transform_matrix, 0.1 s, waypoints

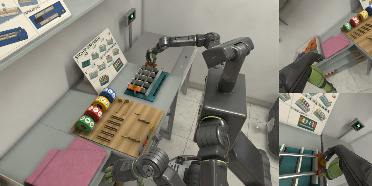R 476 -506 869, -2 0 -100, 83 -56 -1, 28, tips 16 26 124, 24 70 125, 6 68 124, -10 42 58, -22 41 52. L 310 438 1020, -1 0 -100, -100 0 1, 96, tips 15 12 123, 21 -106 124, 4 -106 125, -13 -107 122, -28 -104 102. Base. Camera 147 783 1792, 23 -70 -68, -95 -31 0
right matrix: 0.563 0.826 -0.016 0.476 0.826 -0.563 0.000 -0.506 -0.009 -0.013 -1.000 0.869; gripper: 0.028; thumb: 0.016 0.026 0.124; index: 0.024 0.070 0.125; middle: 0.006 0.068 0.124; ring: -0.010 0.042 0.058; little: -0.022 0.041 0.052
left matrix: -0.001 -1.000 -0.010 0.310 -1.000 0.001 -0.003 0.438 0.003 0.010 -1.000 1.020; gripper: 0.096; thumb: 0.015 0.012 0.123; index: 0.021 -0.106 0.124; middle: 0.004 -0.106 0.125; ring: -0.013 -0.107 0.122; little: -0.028 -0.104 0.102
base: 0.000 0.000 0.000

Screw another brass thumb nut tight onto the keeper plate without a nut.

right matrix: 0.236 0.972 -0.005 0.476 0.972 -0.236 -0.002 -0.507 -0.003 -0.005 -1.000 0.871; little: -0.021 0.041 0.052
left matrix: 0.001 -1.000 -0.001 0.310 -1.000 -0.001 0.001 0.438 -0.001 0.001 -1.000 1.020
base: 0.000 -0.001 -0.001
